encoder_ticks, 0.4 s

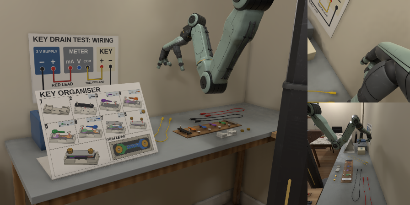R joints 45 28 119 28 -115 -25, 520 -292 1102, 0 0 -100, 100 0 0, 90, tips 19 -13 148, 22 124 149, 6 68 126, -16 74 134. Torso joints 695. Base. Camera -134 1056 1265, 47 -85 -23, -87 -49 3
2554,2363,3400,2365,737,1760,90,19,-13,148,22,124,149,6,68,126,-16,74,134,695,0,0,2048

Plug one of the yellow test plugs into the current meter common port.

2554,2363,3400,2365,738,1760,81,19,-13,148,20,125,148,8,53,89,-13,49,81,695,0,0,2048
